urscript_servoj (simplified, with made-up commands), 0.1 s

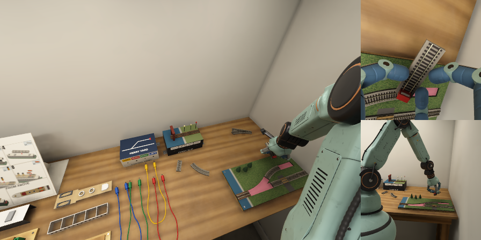R joints 41 23 121 4 7 53, 365 -357 81, 27 -33 -91, -15 -94 29, 26, tips 0 -25 133, 16 10 132, -15 10 132. Torso joints 285. Base. Camera 53 194 682, 72 -14 -68, -20 -98 0
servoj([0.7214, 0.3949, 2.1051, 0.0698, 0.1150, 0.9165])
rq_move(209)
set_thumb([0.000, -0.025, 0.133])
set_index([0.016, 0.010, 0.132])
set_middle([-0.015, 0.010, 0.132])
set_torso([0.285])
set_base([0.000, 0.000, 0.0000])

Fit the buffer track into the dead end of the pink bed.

servoj([0.7454, 0.4028, 2.1031, 0.0033, 0.1114, 0.6829])
rq_move(236)
set_thumb([0.000, -0.021, 0.131])
set_index([0.017, 0.007, 0.131])
set_middle([-0.015, 0.007, 0.131])
